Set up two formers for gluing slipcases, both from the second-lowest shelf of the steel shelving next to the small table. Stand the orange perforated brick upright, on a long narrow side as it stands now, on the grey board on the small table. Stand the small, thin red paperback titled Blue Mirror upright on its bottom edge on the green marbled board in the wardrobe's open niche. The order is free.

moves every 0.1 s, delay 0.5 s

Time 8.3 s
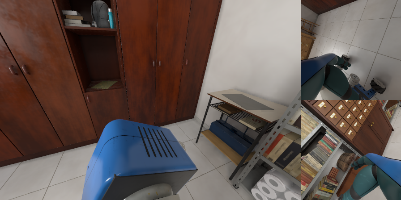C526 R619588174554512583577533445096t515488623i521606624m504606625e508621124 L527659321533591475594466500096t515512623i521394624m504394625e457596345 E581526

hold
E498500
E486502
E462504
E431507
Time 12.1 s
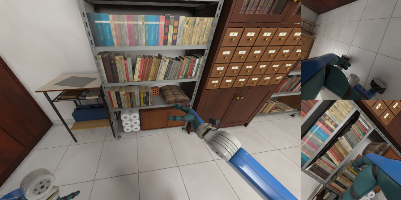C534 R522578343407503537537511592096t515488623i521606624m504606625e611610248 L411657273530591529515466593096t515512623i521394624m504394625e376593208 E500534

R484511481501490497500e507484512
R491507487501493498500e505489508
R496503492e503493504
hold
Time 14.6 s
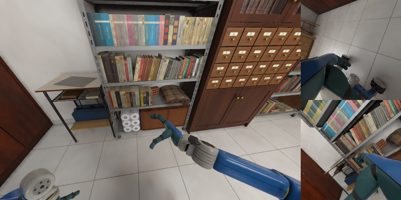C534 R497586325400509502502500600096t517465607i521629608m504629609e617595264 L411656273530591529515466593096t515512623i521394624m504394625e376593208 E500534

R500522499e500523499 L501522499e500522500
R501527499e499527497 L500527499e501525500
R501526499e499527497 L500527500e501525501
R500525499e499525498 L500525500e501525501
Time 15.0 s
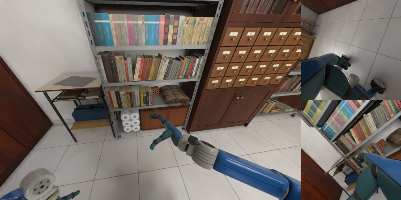C534 R497587325400509502502500600096t515464607i521630607m504630608e617595264 L411656274530591529515466593096t515512623i521394624m504394625e376593208 E500534

R500521499e500523500 L500522499e500523501
R500522499e500523500 L500522499e500523500
R501520499e500522501 L501520499e500523500
R501523499e500523500 L501522500e500524501
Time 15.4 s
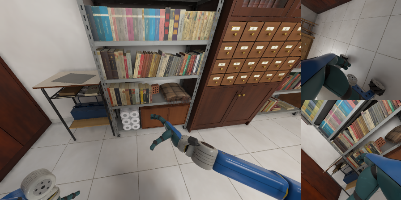C534 R497588325400509502502500600096t515464607i521630607m504630608e617594263 L411658273530591529515466593096t515512623i521394624m504394625e376592208 E500534

R501522500e500523501 L500522500e500524501
R500523499e500524501 L500523499e500524500
R500522499e500524501 L500522499e500524500
R500523499e500524500 L500522499e500524500
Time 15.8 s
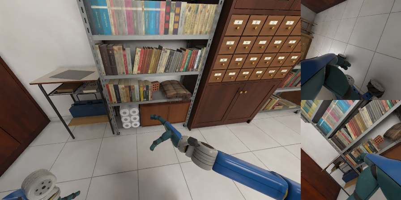C534 R497588325400509502502500600096t515464607i521630607m504630608e617595263 L411658273530591529515466593096t515512623i521394624m504394625e376593208 E500534

R500522500e500523500 L500522500e500524501
R500518500e500521502 L500519500e500522501
R500511499e501515503 L500512500e499518501
R501504499 L500504499
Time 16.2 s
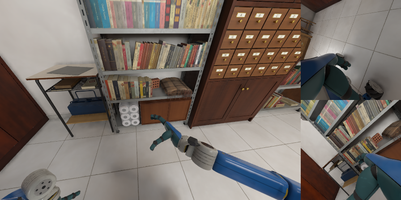C534 R497588325400509502502500600096t515464607i521630607m504630608e617595263 L411658273530591529515466593096t515512623i521394624m504394625e376593208 E500534

L500500499
hold
R500500499
hold
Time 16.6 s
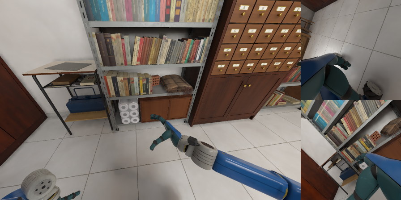C534 R497588325400509502502500600096t515464607i521630607m504630608e617595263 L411657274530591529515466593096t515512623i521394624m504394625e376593208 E500534

hold
B502499500
B507496501
B514491503
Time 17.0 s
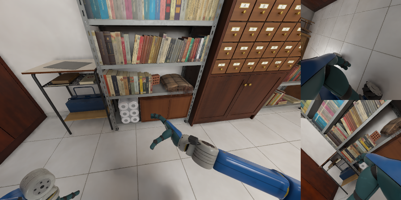C534 R497587325400509502502500600096t515464607i521630607m504630608e617595264 L411657273530591529515466593096t515512623i521394624m504394625e376593208 E500534

B522486505
B530481507
B537477508
B543473509
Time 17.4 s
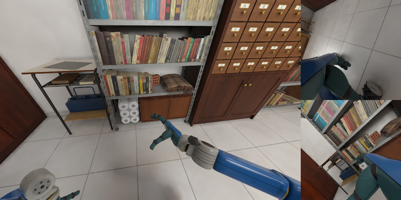C534 R497587325400509502502500600096t515464607i521630607m504630608e617595263 L411657274530591529515466593096t515512623i521394624m504394625e376593208 E500534

B549470510
B553467511
B557465512
B560463513
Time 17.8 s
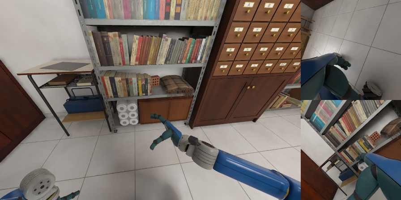C534 R497587325400509502502500600096t515464607i521630607m504630608e617595261 L412657274530591529514466593096t515512623i521394624m504394625e375593207 E500534

B561463513
B561462513
B561462513
B560463513
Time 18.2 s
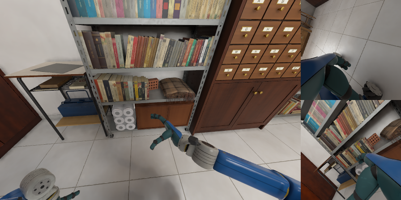C534 R497587325400509502502500600096t515464607i521630607m504630608e616595260 L412657274530591529515466593096t515512623i521394624m504394625e374593206 E500534

B557465512
B552467511
B548470510
B544473509
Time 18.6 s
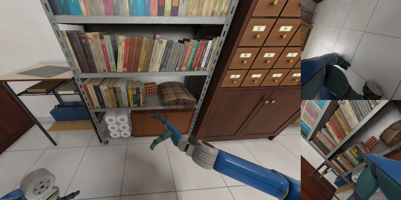C534 R497587325400509502502500600096t515464607i521630607m504630608e616595260 L411657273530591529515466593096t515512623i521394624m504394625e374593205 E500534

B537477508
B530481506
B523486505
B515491503
